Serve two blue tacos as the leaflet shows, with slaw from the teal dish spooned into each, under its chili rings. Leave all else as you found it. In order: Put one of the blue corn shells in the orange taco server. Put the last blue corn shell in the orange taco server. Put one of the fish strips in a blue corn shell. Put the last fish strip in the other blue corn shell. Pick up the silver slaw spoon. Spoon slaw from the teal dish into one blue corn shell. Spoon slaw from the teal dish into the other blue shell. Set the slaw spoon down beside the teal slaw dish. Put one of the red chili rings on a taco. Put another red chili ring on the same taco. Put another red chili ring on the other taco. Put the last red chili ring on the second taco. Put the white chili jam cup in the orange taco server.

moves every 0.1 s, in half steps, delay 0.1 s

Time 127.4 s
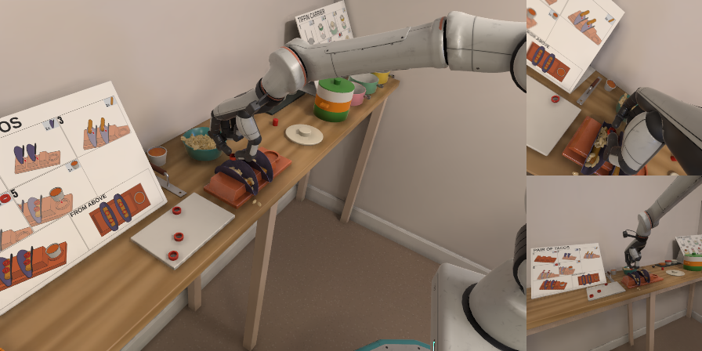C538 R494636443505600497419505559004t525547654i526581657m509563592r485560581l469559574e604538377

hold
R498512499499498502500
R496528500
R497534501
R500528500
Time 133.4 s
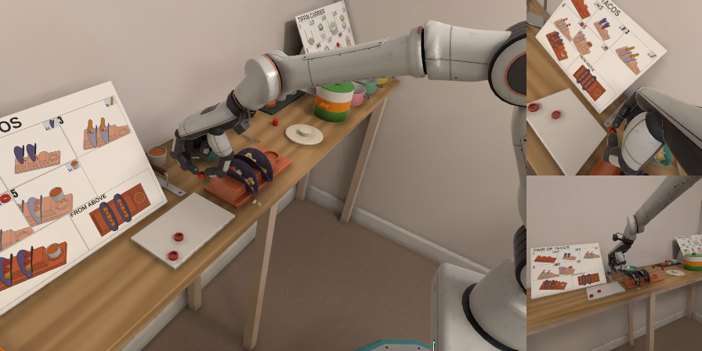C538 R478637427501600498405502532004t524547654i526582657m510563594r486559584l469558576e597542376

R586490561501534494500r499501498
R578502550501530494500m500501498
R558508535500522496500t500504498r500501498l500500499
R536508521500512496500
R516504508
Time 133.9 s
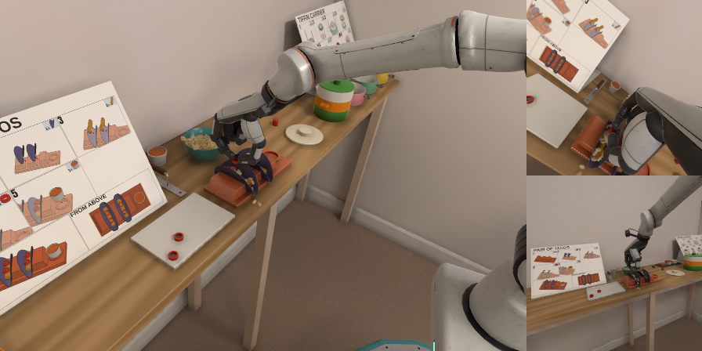C538 R497636439503600496417504556004t525547655i526582657m510563592r486560582l469558575e608537375

R504500500502502496500
Rt500503499i501497499r500500501
Rm500499502r500499502l501500502
Rm500499503r500499503
Ri500497498m500499503l501499502
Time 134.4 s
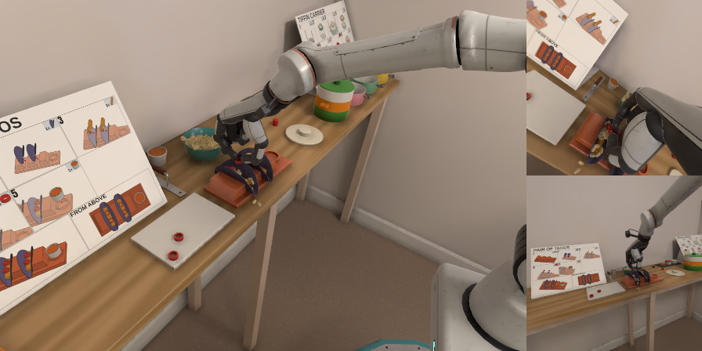C538 R498636440504600497418505557004t525547655i526582658m510563593r486560583l469558575e608537375

Rm500500502r500499502l501499502
hold
hold
R504522502
R504542505
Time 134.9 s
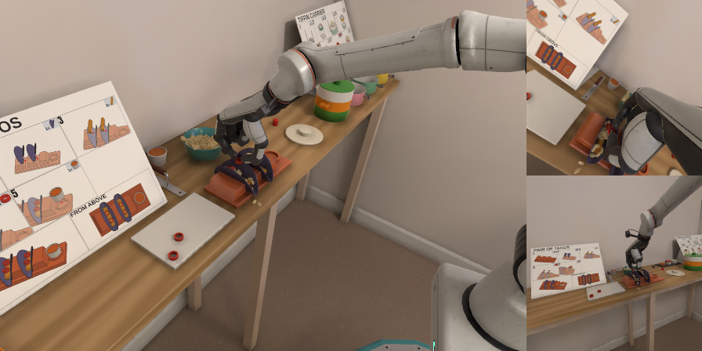C538 R498637440504600497418505557004t525547655i526582657m510563595r486559586l470557578e608537375

R504546505499498502500
R502528501
R503514499
hold
hold
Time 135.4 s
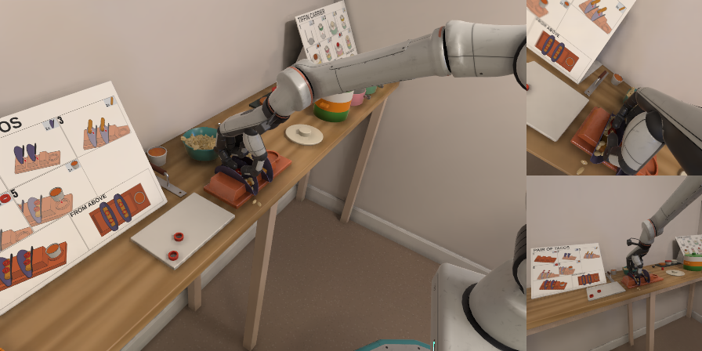C538 R498645441504600497417505556004t525547655i526582657m510563595r486559586l470557578e605538377

hold
Rt500502499i501498499m500500501
Rt500501500i500499500
Rt500499500i500501500m500500499
Rt500498500i499502500m500500499
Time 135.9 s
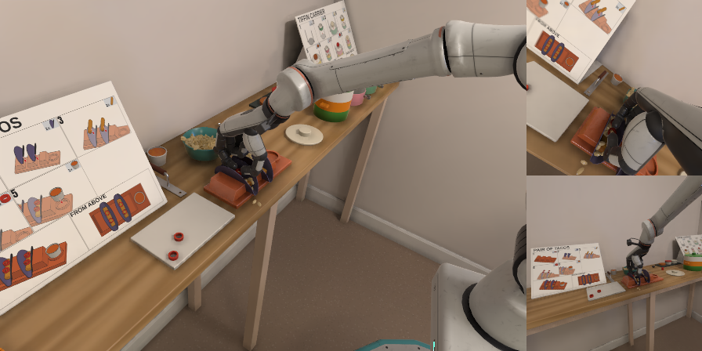C538 R498645441504600497417505556004t525547655i526582657m510562596r486559586l470557578e605538377

Rt500497500i500503500
Rt500497500i499503500
Ri500503500
Rt500501500
Rt500501500
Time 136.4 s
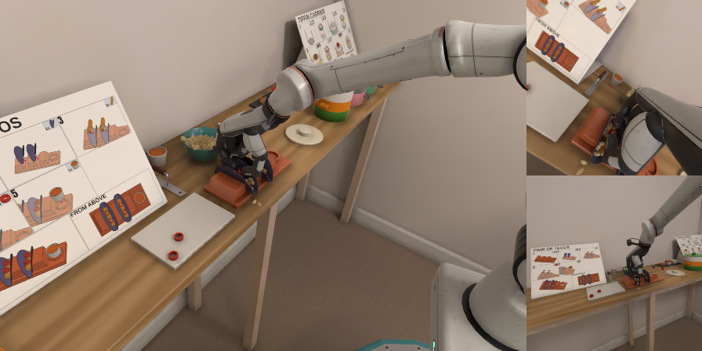C538 R498645441504600497417505556009t525544655i525586657m510563595r486559586l470557578e605538377

hold
hold
hold
R503494499
R501472498
